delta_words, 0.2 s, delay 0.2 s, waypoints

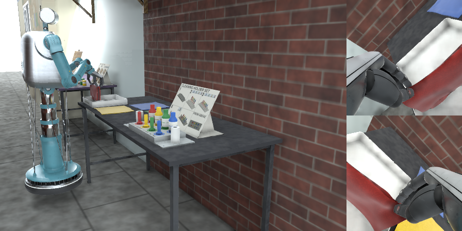R -639 360 2710, 0 100 0, 86 0 51, 2, tips 17 40 123, 22 57 125, 4 57 125. L -739 359 2883, 0 100 0, -86 0 -50, 1, tips 16 -42 122, 20 -58 125, 4 -56 124. Base. Camera 532, 0 22 98, 100 0 0

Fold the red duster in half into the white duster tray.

R right 13 down 25 away 11 tipaway 0 close 2t501522491i498483493m500492496 L right 13 down 25 away 10 ccw 1 close 1t502480491i500517493m500505498 B500501500
